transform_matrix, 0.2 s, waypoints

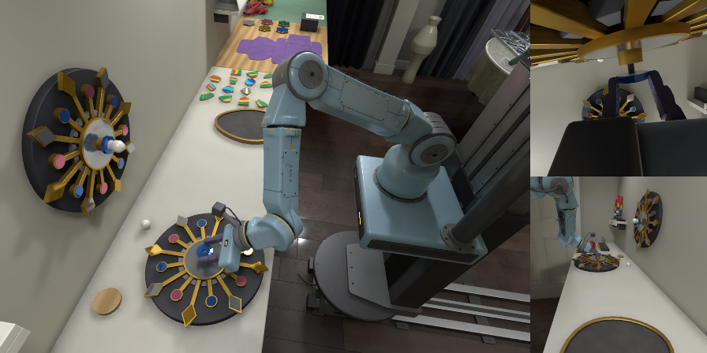R 586 317 874, 86 6 -51, -8 100 -1, 37. Base. Camera 435 662 1514, 5 -68 -73, -99 -14 6
matrix: -0.503 -0.077 0.861 0.586 -0.050 0.997 0.060 0.317 -0.863 -0.013 -0.506 0.874; gripper: 0.037
base: 0.000 0.000 0.000

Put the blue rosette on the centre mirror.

matrix: -0.503 -0.077 0.861 0.585 -0.049 0.997 0.060 0.317 -0.863 -0.012 -0.506 0.864; gripper: 0.000
